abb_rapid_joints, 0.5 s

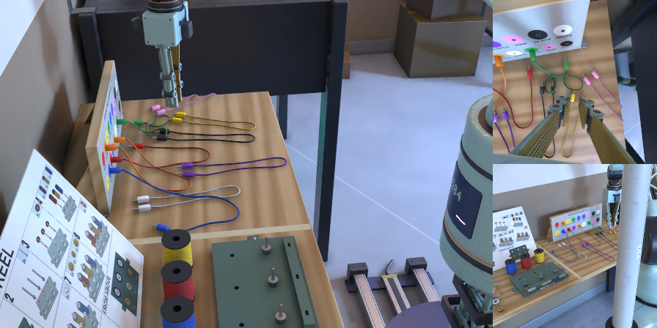R joints 34 51 93 1 36 -19, 735 -475 75, 1 0 -100, -28 -96 -1, 22. Torso joints 160. Base. Camera 649 901 766, -6 -83 -56, -100 9 -2
MoveAbsJ [34.2,50.8,92.6,0.8,36.3,-18.5], vmax, fine, tool0;
g_MoveTo 22.2;
Set_torso [159.9];
Set_base [0.0,0.0,0.0];

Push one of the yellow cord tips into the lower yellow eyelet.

MoveAbsJ [36.0,51.6,93.7,0.1,34.8,-16.6], vmax, fine, tool0;
Set_base [0.0,0.1,0.0];
